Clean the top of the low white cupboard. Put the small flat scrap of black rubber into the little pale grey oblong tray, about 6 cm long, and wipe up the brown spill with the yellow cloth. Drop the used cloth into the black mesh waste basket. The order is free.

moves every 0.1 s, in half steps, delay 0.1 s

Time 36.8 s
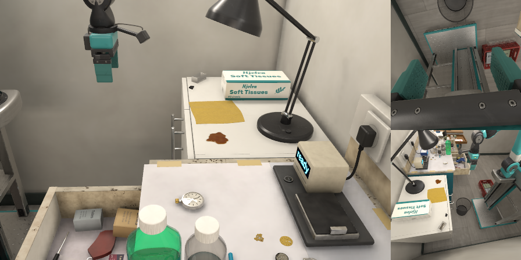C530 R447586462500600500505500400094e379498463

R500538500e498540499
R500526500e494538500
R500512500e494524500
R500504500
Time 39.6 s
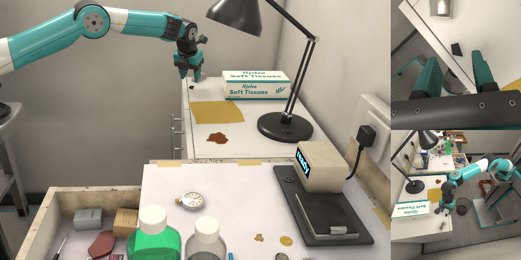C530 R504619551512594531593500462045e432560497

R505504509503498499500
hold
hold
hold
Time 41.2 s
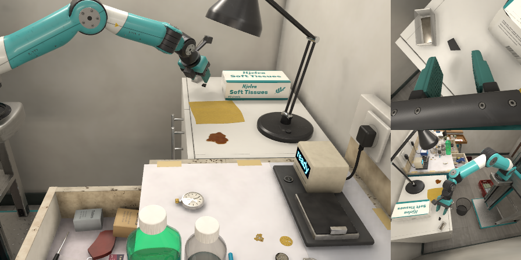C530 R512618548534577554585500447045e431551490

R503516514500510500500
R509530527500516500500
R519532538500512500500
R530526544500506500500
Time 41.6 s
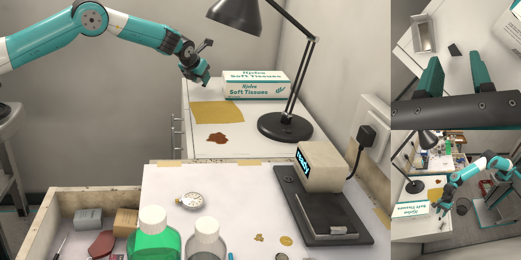C530 R514623554538577552581500441040e432556494

R533520541
R528520537
R518520525
R509520514
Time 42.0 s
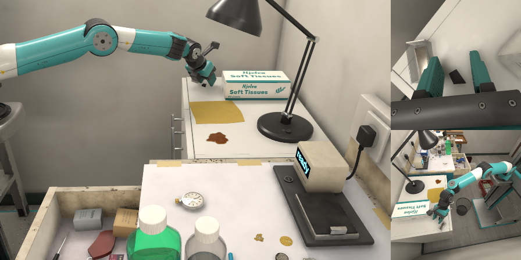C530 R520627561539577551580500440040e435571499

R506522511
R504526510
R504528510
hold
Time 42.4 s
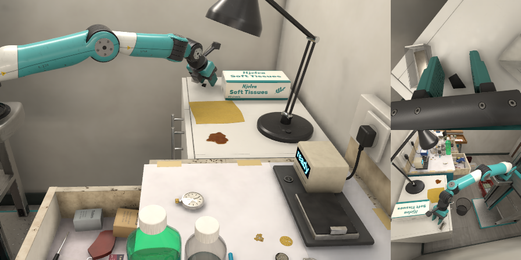C530 R520627561538577551580500440040e436574499

hold
R504530510
R504532510
hold
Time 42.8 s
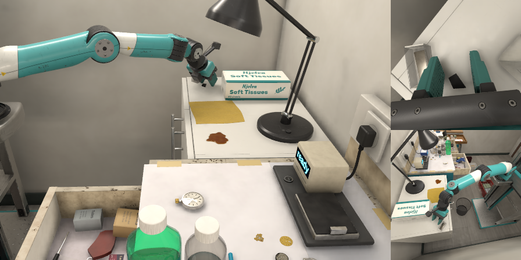C530 R520627561538577551580500440040e436574499

hold
R496530500
R488528491503500497497
R487528490501500498496
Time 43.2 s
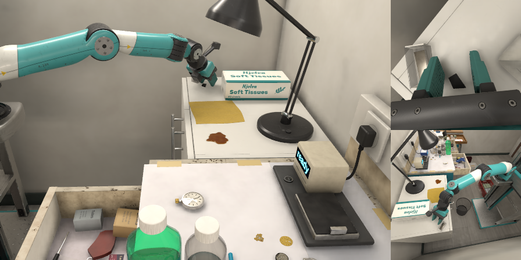C530 R520627561540575553580500440038e435570498

hold
R491530490496500505497
hold
R494530487494500504497
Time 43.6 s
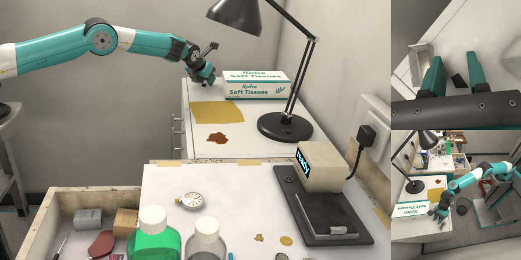C530 R519627562541574554580500440032e435568498

hold
R495530485493500506497
hold
hold
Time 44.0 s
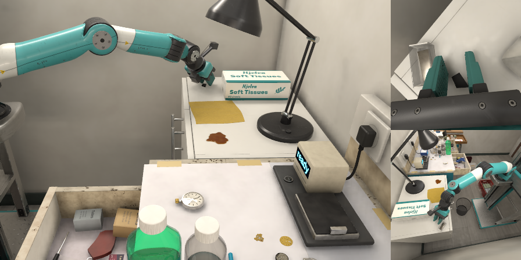C530 R519627562541574554580500440027e435569498

R494530487494500504497
hold
hold
hold
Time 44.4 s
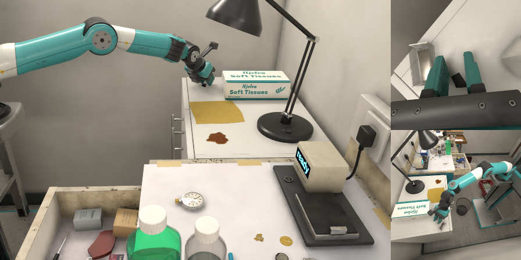C530 R519627562541573554580500440025e435568498

hold
hold
hold
hold
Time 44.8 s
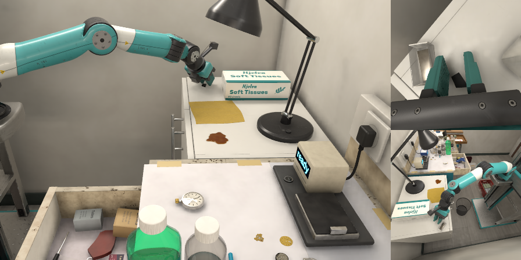C530 R519627562541573554580500440025e435568498

hold
hold
hold
hold
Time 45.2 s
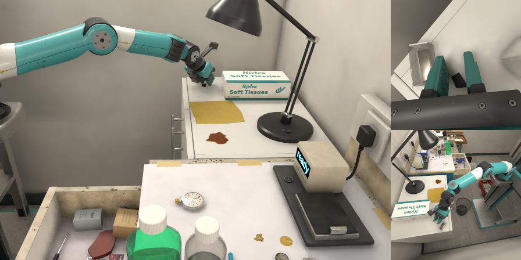C530 R519627562541573554580500440025e435568498

hold
hold
hold
hold
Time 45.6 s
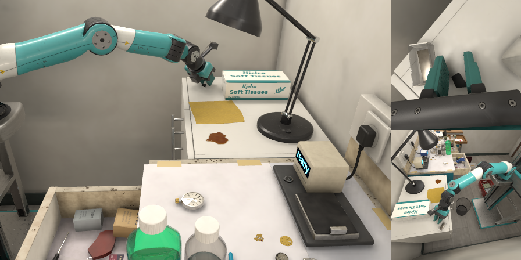C530 R519627562541573554580500440025e435568498

hold
hold
hold
hold
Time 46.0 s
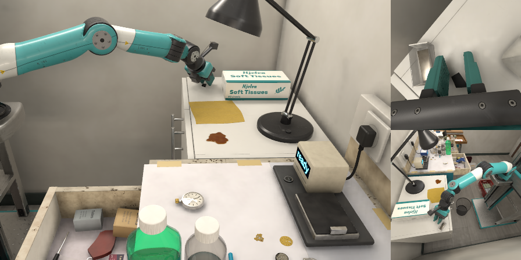C530 R519627562541573554580500440025e435568498

hold
hold
hold
hold
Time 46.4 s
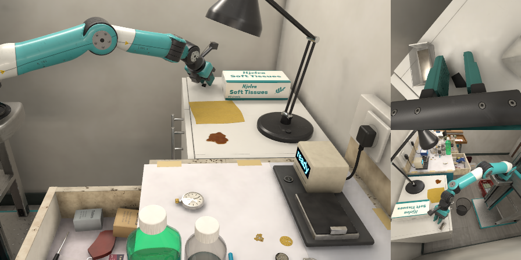C530 R519627562541573554580500440025e435568498

hold
hold
hold
hold
